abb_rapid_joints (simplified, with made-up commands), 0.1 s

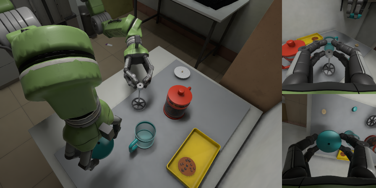R joints 3 59 44 14 70 -159 -38, 671 -231 215, 0 0 -100, -26 97 0, 54, tips 19 -35 146, 18 35 146, -18 35 146, -18 -36 146. L joints -9 -32 60 93 52 -61 76, 579 6 163, 78 -58 -24, -60 -80 0, 9, tips 18 13 145, 18 -13 145, -18 -17 147, -18 19 147. Torso joints 689. Base. Camera 825 -265 600, -39 44 -81, 71 70 4
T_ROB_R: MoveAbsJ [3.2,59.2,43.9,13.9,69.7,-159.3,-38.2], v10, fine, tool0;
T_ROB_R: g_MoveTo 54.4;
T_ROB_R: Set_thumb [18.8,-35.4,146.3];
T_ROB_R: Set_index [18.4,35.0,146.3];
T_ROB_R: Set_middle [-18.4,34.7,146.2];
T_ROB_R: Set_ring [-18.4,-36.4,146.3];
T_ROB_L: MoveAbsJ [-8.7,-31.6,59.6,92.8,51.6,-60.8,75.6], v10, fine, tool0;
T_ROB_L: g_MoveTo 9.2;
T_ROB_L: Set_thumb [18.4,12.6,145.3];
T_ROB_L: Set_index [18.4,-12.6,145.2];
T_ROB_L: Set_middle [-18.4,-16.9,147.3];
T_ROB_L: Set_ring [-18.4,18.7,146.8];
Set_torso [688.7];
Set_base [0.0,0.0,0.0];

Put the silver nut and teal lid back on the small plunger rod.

T_ROB_R: MoveAbsJ [3.2,59.1,44.0,13.9,69.8,-159.4,-38.2], v10, fine, tool0;
T_ROB_R: g_MoveTo 39.5;
T_ROB_R: Set_thumb [18.8,-27.8,145.2];
T_ROB_R: Set_index [16.4,23.1,144.4];
T_ROB_R: Set_middle [-20.4,23.7,143.2];
T_ROB_R: Set_ring [-20.4,-23.4,144.3];
T_ROB_L: MoveAbsJ [-8.5,-31.3,58.9,92.4,53.0,-60.6,74.1], v80, fine, tool0;
T_ROB_L: g_MoveTo 9.0;
T_ROB_L: Set_thumb [18.4,12.5,145.3];
T_ROB_L: Set_index [18.4,-12.4,145.4];
T_ROB_L: Set_middle [-18.4,-9.8,145.2];
T_ROB_L: Set_ring [-18.4,12.2,145.1];
Set_base [0.1,0.0,0.0];
